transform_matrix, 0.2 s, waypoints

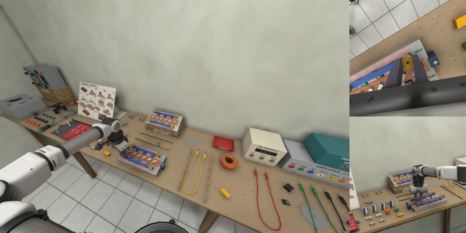R 728 158 60, 0 0 -100, 79 61 0, 22. Base. Camera 254 -22 632, 78 -21 -59, -25 -97 0
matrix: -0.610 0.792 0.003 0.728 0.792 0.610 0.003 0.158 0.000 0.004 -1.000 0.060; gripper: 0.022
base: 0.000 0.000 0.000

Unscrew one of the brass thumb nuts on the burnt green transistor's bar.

matrix: -0.702 0.712 0.003 0.728 0.712 0.702 0.003 0.158 0.000 0.004 -1.000 0.058; gripper: 0.037
